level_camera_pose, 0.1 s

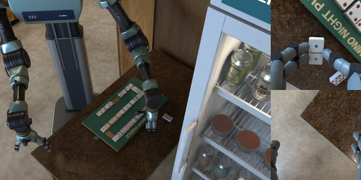R -472 1288 694, 0 100 0, 100 0 7, 126, tips 0 -75 146, 12 74 147, -12 74 147. L 77 1351 859, 0 100 0, 0 0 100, 21, tips 0 20 145, 12 -19 147, -12 -18 146. Base. Camera 1398, 0 78 63, 100 0 0
R382822423500600500600500507126t500500500i500500500m500500500 L519838465500600500500500600021t500500500i500500500m500500500 B500500500

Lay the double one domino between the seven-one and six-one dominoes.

L508836462500600500516500599006t500489496i500508497m500509497
